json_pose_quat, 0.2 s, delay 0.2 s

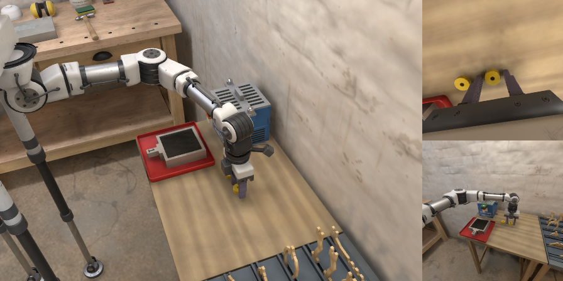R 792 -212 16, -1 0 -100, 19 -98 0, 47. Base. Camera 653 -978 865, 7 76 -65, 99 -14 -6
{"arm": {"position": [0.792, -0.212, 0.016], "rotation": [0.000, -0.995, -0.098, 0.003], "gripper": 0.047}, "base": [0.000, 0.000, 0.000]}

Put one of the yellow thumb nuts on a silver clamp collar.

{"arm": {"rotation": [0.000, -0.995, -0.098, 0.002], "gripper": 0.020}}
